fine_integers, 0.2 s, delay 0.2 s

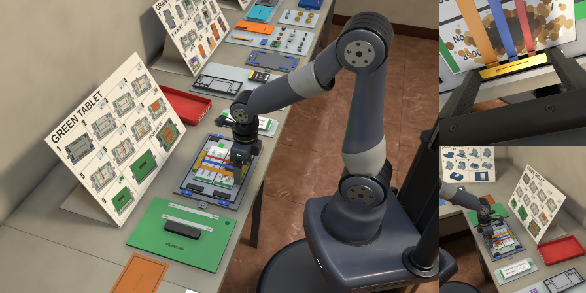R 325 -188 809, 0 0 -100, -51 -86 0, 90. Camera 540 626 1673, -13 -72 -68, -98 18 0
32506,-18832,80906,-30286,8296,29,8966

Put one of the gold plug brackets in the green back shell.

32471,-18810,81033,-30286,8297,22,7116
